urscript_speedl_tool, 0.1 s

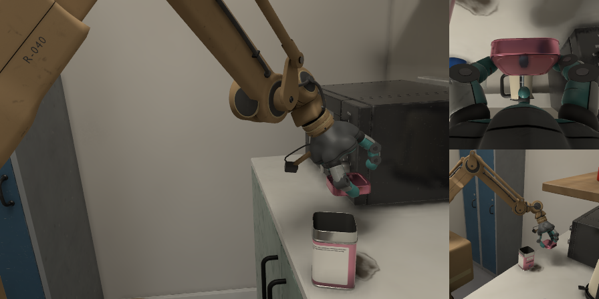R 255 262 669, 59 81 -2, 45 -31 84, 75, tips 0 -54 119, 49 29 119, -29 17 117. Camera 1300, -2 28 96, 100 6 0

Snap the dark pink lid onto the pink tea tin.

speedl(in_tool([-0.074, -0.159, -0.128, 0.05, -0.08, 0.21]), a=5)
rq_move(135)
set_thumb([0.000, 0.000, 0.000])
set_index([0.000, 0.000, 0.000])
set_middle([0.000, 0.000, 0.000])
